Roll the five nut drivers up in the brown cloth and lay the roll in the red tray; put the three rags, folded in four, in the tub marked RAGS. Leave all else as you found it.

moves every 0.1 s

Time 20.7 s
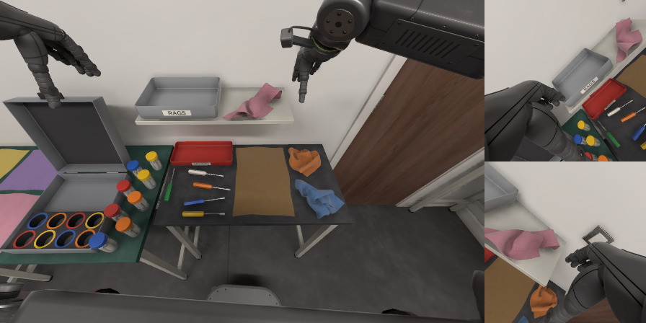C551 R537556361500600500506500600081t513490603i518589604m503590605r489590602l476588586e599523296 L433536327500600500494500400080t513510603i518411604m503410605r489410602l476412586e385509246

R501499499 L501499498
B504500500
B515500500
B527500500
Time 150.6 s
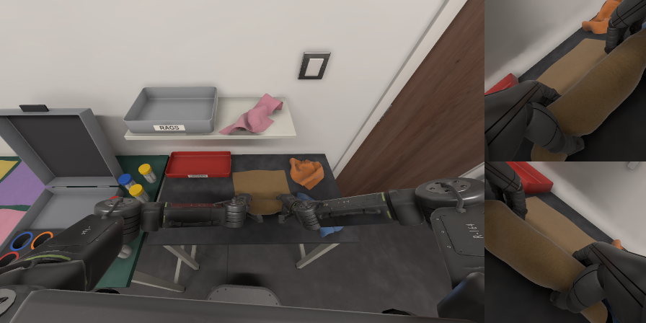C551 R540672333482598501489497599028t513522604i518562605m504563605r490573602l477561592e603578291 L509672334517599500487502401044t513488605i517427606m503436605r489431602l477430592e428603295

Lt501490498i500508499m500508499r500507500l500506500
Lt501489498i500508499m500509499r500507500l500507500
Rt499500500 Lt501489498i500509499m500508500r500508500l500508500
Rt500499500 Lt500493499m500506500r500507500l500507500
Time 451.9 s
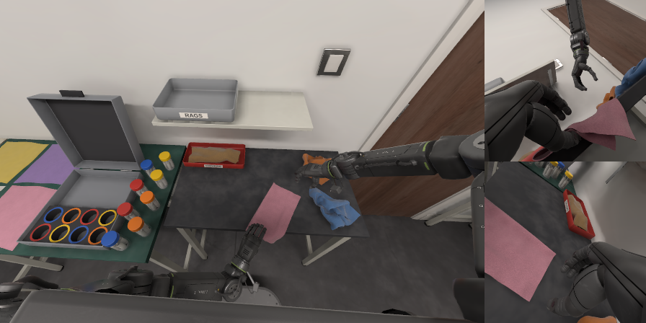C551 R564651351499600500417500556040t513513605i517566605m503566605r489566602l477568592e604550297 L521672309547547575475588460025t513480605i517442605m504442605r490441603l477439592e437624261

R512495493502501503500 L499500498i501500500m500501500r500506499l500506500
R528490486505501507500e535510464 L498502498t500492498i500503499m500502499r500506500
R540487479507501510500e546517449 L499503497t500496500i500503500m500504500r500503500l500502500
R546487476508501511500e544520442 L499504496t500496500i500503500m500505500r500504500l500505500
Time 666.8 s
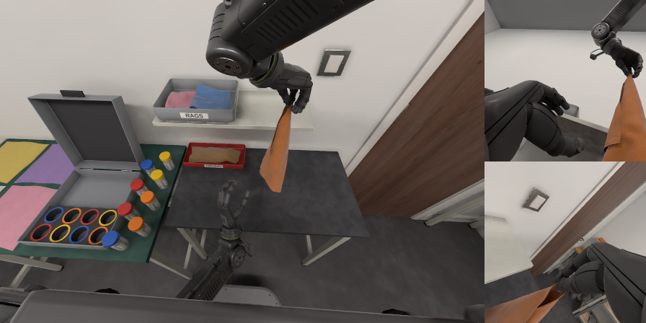C551 R530558345524597510589474538000t512538605i519543606m502540606r490538602l477540592e539486278 L501618325549470582567573487045t513490605i518432605m503432605r489431602l477429592e452626233

hold
hold
hold
hold
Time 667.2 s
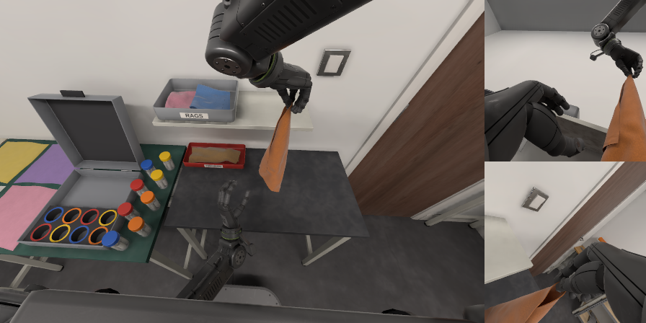C551 R530558345524597510589474538000t512538605i519543606m502540606r490538602l477540592e539486278 L501618325548470582567574487045t513490605i518432605m503432605r489431602l477429592e452626233

R501499498
hold
hold
R501499499
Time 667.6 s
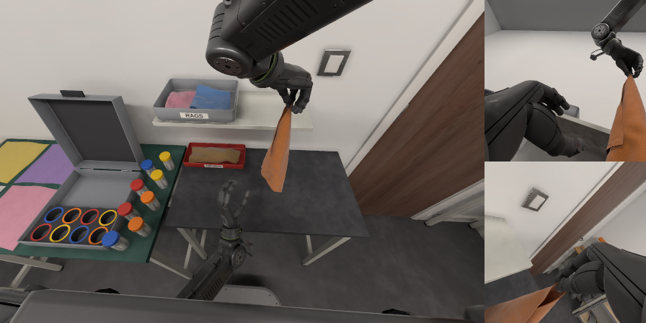C551 R530558345524597510589474538000t512538605i519543606m502540606r490538602l477540592e539486278 L501618325548470582567574487045t513490605i518432605m503432605r489431602l477429592e452626233

hold
hold
hold
hold
hold
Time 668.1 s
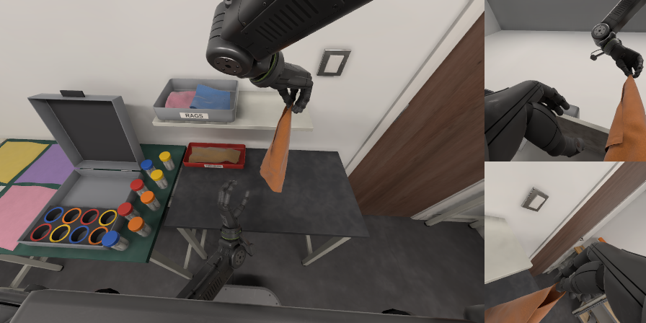C551 R530558345524597510589474538000t512538605i519543606m502540606r490538602l477540592e540486278 L501618325548470582567574487045t513490605i518432605m503432605r489431602l477429592e452626233

hold
hold
hold
hold
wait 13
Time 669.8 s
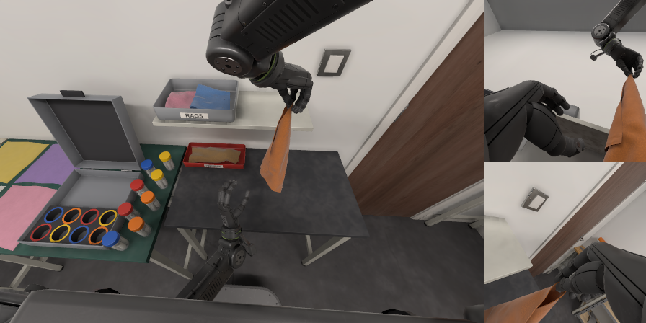C551 R530558345524597510589474538000t512538605i519543606m502540606r490538602l477540592e540486278 L501618325548470582567574487045t513490605i518432605m503432605r489431602l477429592e452626233

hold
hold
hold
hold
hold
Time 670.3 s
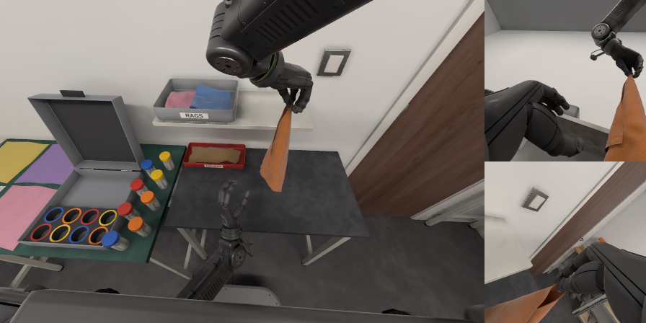C551 R530558345524597510589474538000t512538605i519543606m502540606r490538602l477540592e540486278 L501618325548470582567574487045t513490605i518432605m503432605r489431602l477429592e452626233

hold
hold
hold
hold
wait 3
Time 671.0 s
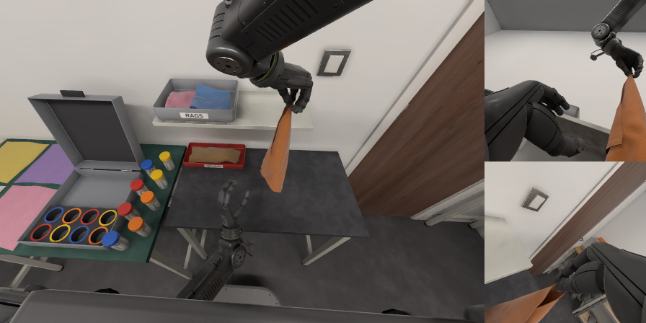C551 R530558345524597510589474538000t512538605i519543606m502540606r490538602l477540592e540486278 L501618325548470582567574487045t513490605i518432605m503432605r489431602l477429592e452626233

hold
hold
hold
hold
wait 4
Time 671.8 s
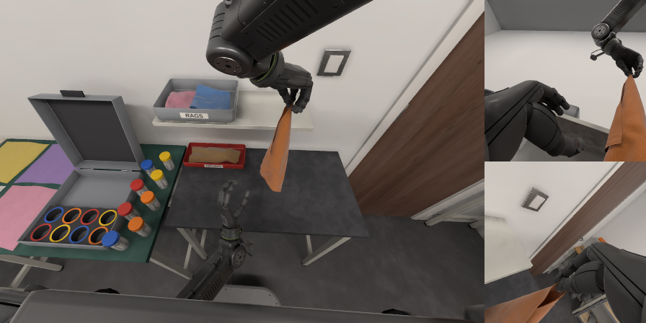C551 R530558345524597510589474538000t512538605i519543606m502540606r490538602l477540592e540486278 L501618325548470582567574487045t513490605i518432605m503432605r489431602l477429592e452626233

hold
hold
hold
L510494509501500500500t500499500i500501500r500502500l500501500
L519489518t500494500i500503500m500502500r500503500l500502500
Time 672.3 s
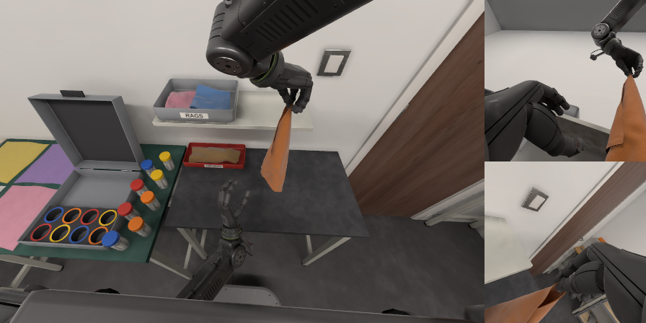C551 R530558345524597510589474538000t512538605i519543606m502540606r490538602l477540592e540486278 L502618326548470582567574488045t513490605i518432605m503432605r489431602l477430592e452626234

R501500499 L524486523501499500500t500498500i500502500r500502500l500501500e517502526
L523488522501499500500t500495500i500503500r500501500l500502500e513501528
L519492518t499501500i500501500m500501500r500501500e507500528
L515496514e503499525
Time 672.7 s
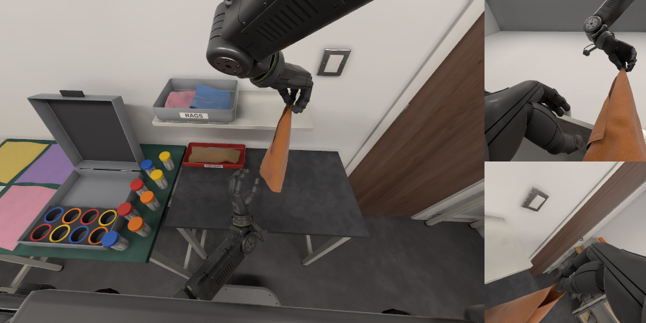C551 R530558345524597510589474538000t512538605i519543606m502540606r490538602l477540592e539486278 L510613334547469582567574490038t513485605i518435605m503434605r489433602l477432592e457627243

L512498511e502499522
L510499510500500501500t500501500e503499518
L509499509e503499516
L508500507e503499514
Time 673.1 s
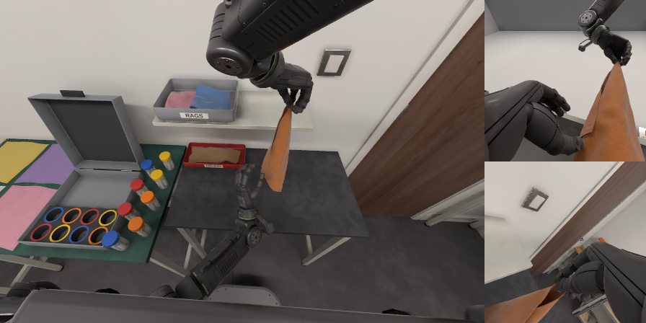C551 R530558345524597510589474538000t512538605i519543606m502540606r490538602l477540592e540486278 L514613338547469582567574490040t512487605i518435605m503434605r489434602l477432592e459626251

L506500505e501499512
L504500503e499499510
hold
hold
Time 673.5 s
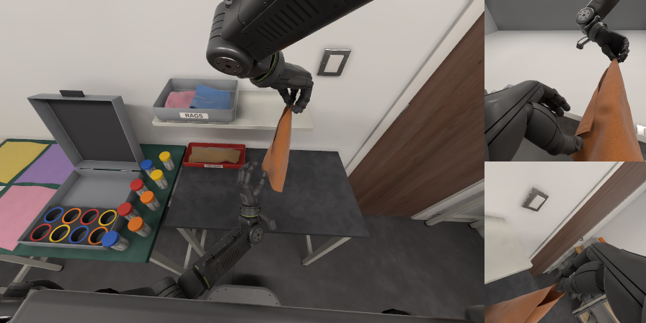C551 R530558345524597510589474538000t512538605i519543606m502540606r490538602l477540592e539486278 L516613340548469582566574490040t512487605i518435605m503434605r489434602l477432592e459626254

hold
hold
hold
L500500498
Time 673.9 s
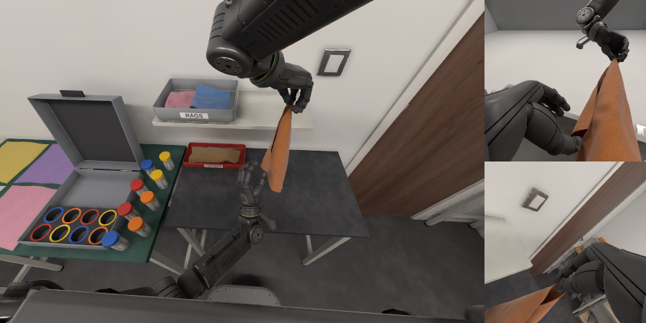C551 R530558345524597510589474538000t512538605i519543606m502540606r490538602l477540592e540486278 L516613340548469582566574490040t512487605i518435605m503434605r489434602l477432592e458626254

hold
hold
hold
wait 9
L502499500t500499500r500502500l500501500
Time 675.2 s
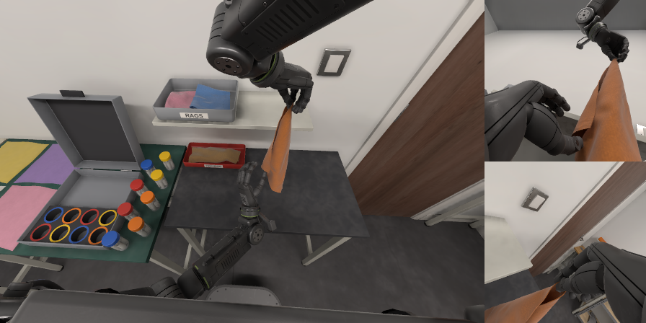C551 R530558345524597510589474538000t512538605i519543606m502540606r490538602l477540592e540486278 L516613340548469582566574490040t512487605i518435605m503434605r489434602l477432592e458626254

L504498501e500499507
L505497501t500494500i500503500m500502500r500506500l500506500e500498510
L504497502t500499500i499500500m500501500r500501500l500501500e499498510
L504495501t500495500i500503500m500502500r500504500l500505500
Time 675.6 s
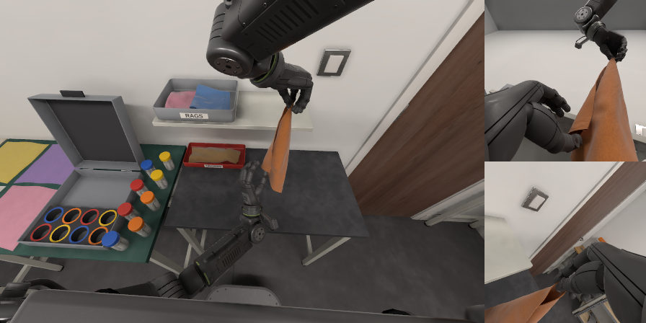C551 R530558345524597510589474538000t512538605i519543606m502540606r490538602l477540592e539486278 L517613341548469582567574490036t513484605i518436605m503435605r489438602l477436592e458625256

L503494501t500500499i499500500m500501500r500499500l500499500
L503492500t500501500i500501500r500498500
L502491500t500501500r500499500l500499500
L502491500i500501500m500501500r500499500l500499500
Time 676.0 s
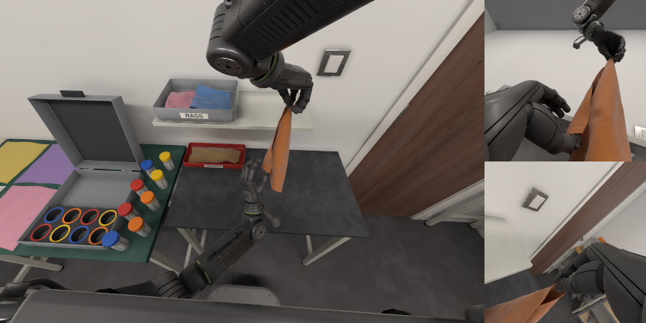C551 R530558345524597510589474538000t512538605i519543606m502540606r490538602l477540592e539486278 L518610341548469582566574490035t512484604i517437605m503436605r489437602l477436592e459625257

L501492499t500499500i500502500m500502500r500501500l500501500
L501492499t500495500i500502500r500505500l500505500
L500492498t500499500i500501500r500501500l500500499
Ll500499500
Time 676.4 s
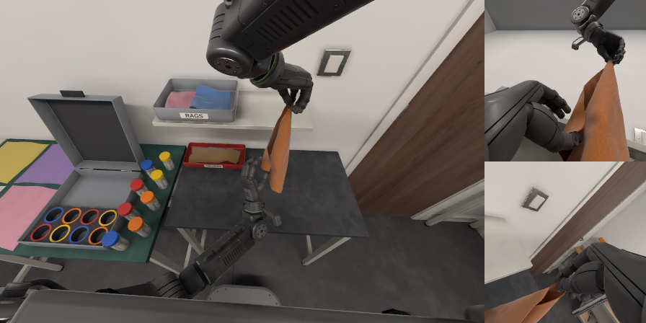C551 R530558345524597510589474538000t512538605i519543606m502540606r490538602l477540592e539486278 L518607341548469582566574490030t513481604i517439605m503438605r489440602l477438592e459625256

L500497499
hold
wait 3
L501500498t500497500i500502500m500503500r500503500l500501500
L502501498m500501500r500506500l500506500e498500506
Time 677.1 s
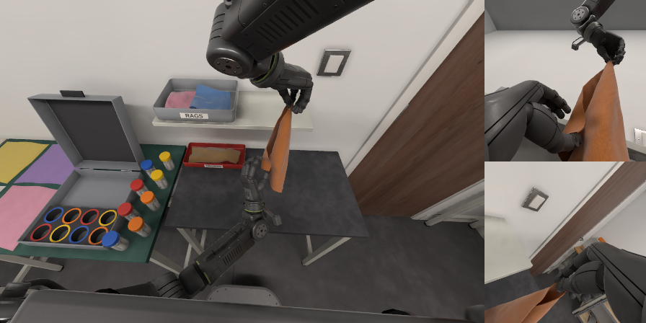C551 R530558345524597510589474538000t512538605i519543606m502540606r490538602l477540592e539486278 L519607341548469582566574490031t512482604i517439605m503439605r489439602l477436592e459625256

L503502498t501489498i500505499m500503499
L503502499t500496500i500504500m500504500l500502500
L503502499t500497500i500504500m500505500r500505500l500504500
L502501498t500499501i500505501m500506501r500505500l500505500
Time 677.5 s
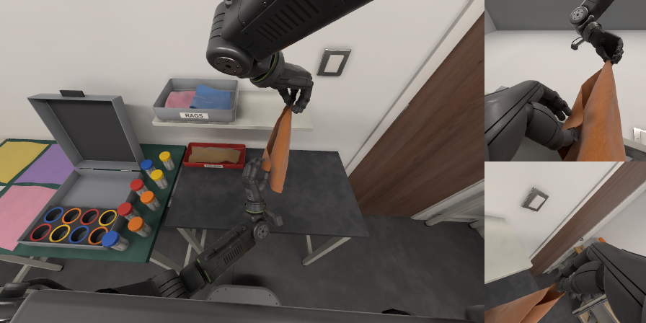C551 R530558345524597510589474538000t512538605i519543606m502540606r490538602l477540592e540486278 L520608341548469582566574490020t513476604i517443605m503442605r489444602l477441592e459625258

L502501498t500498500r500505500
L502501498t500497500i500505500m500505500l500505500e499499505
Lt500496500i500504500m500504500r500502500
Lt500499500m500501500r500502500l500504500
